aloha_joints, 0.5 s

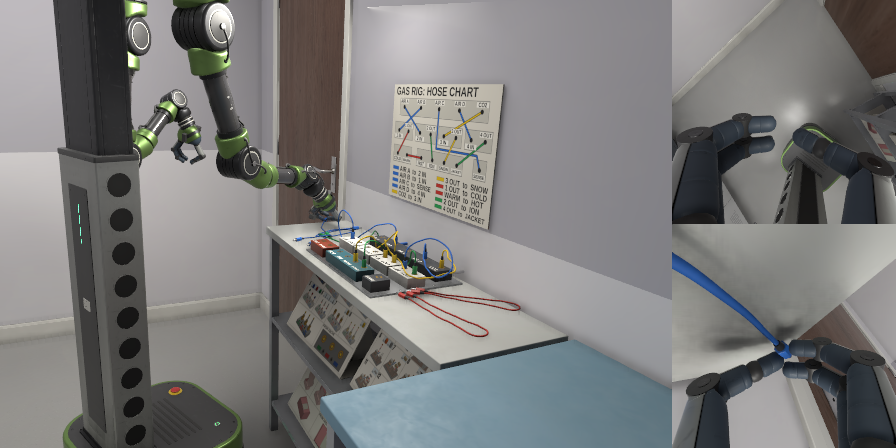R joints -12 14 68 -32 -49 -61, 685 -95 871, 58 41 -71, -31 91 28, 1, tips 0 -9 129, 12 13 131, -12 5 129. L joints 26 -14 141 27 -109 100, 358 341 1059, 10 33 -94, 48 -84 -24, 16, tips 0 17 130, 12 -16 131, -12 -16 130. Torso joints 744. Base. Camera -699 -1442 1334, 71 66 -24, 69 -72 3
[0.450, -0.249, 2.455, 0.474, -1.911, 1.750, 0.13, 0.000, 0.017, 0.130, 0.012, -0.016, 0.131, -0.012, -0.016, 0.130, -0.214, 0.249, 1.187, -0.563, -0.849, -1.063, 0.01, 0.000, -0.009, 0.129, 0.012, 0.013, 0.131, -0.012, 0.005, 0.129, 0.744, 0.000, 0.000, 0.000]

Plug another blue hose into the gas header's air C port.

[0.450, -0.249, 2.455, 0.474, -1.910, 1.750, 0.13, 0.000, 0.018, 0.130, 0.012, -0.016, 0.131, -0.012, -0.015, 0.131, -0.214, 0.246, 1.212, -0.552, -0.868, -1.079, 0.00, 0.000, -0.009, 0.130, 0.012, 0.007, 0.129, -0.012, 0.007, 0.130, 0.744, 0.000, 0.000, 0.001]
